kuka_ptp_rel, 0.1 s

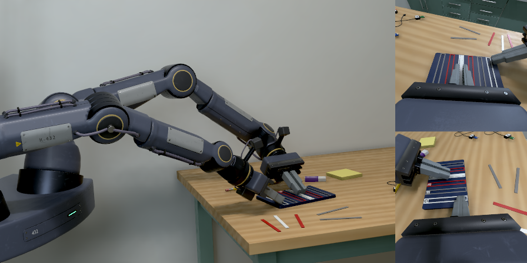R joints -44 100 5 32 136 -13 25, 572 408 23, 51 61 -61, 76 -65 0, 0. L joints 45 65 -8 47 59 68 60, 602 508 23, 65 -56 -52, -65 -76 0, 7. Torso joints 516. Camera 1055 -1162 500, -40 90 -18, 92 40 -5

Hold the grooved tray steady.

R: GRIP(0.9)
L: GRIP(14.1)
